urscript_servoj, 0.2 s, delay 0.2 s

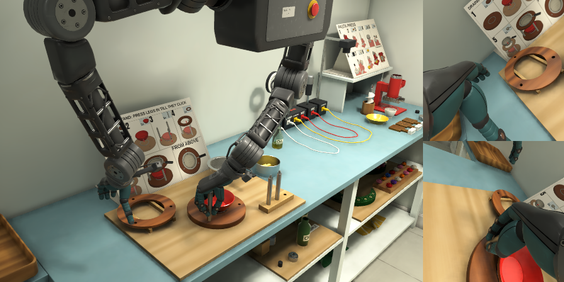R joints 6 -1 -109 75 -32 -60 78, 33 184 845, 0 1 -100, 71 70 0, 6, tips 15 35 124, 24 53 124, 6 59 126, -10 43 56. L joints -43 88 -49 110 -74 -40 144, 123 434 920, 0 0 -100, -98 18 0, 96, tips 15 26 115, 21 -120 115, 4 -120 117, -13 -121 113. Torso joints 699. Base. Camera -708 892 1538, 66 -63 -41, -69 -73 2
servoj([0.1064, -0.0124, -1.9030, 1.3046, -0.5521, -1.0520, 1.3690]) # right
rq_move(240) # right
set_thumb([0.015, 0.035, 0.124]) # right
set_index([0.024, 0.053, 0.124]) # right
set_middle([0.006, 0.059, 0.126]) # right
set_ring([-0.010, 0.043, 0.056]) # right
servoj([-0.7467, 1.5328, -0.8553, 1.9270, -1.2914, -0.6936, 2.5212]) # left
rq_move(0) # left
set_thumb([0.015, 0.026, 0.115]) # left
set_index([0.021, -0.120, 0.115]) # left
set_middle([0.004, -0.120, 0.117]) # left
set_ring([-0.013, -0.121, 0.113]) # left
set_torso([0.699])
set_base([0.000, 0.000, 0.0000])

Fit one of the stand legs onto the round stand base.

servoj([0.0409, -0.0313, -1.8377, 1.1830, -0.6337, -0.9574, 1.3812]) # right
rq_move(255) # right
set_thumb([0.014, 0.040, 0.123]) # right
set_index([0.023, 0.052, 0.125]) # right
set_middle([0.006, 0.054, 0.124]) # right
set_ring([-0.010, 0.041, 0.060]) # right
servoj([-0.7466, 1.5306, -0.8554, 1.9250, -1.2928, -0.6926, 2.5214]) # left
set_thumb([0.014, 0.027, 0.114]) # left
set_ring([-0.013, -0.120, 0.113]) # left
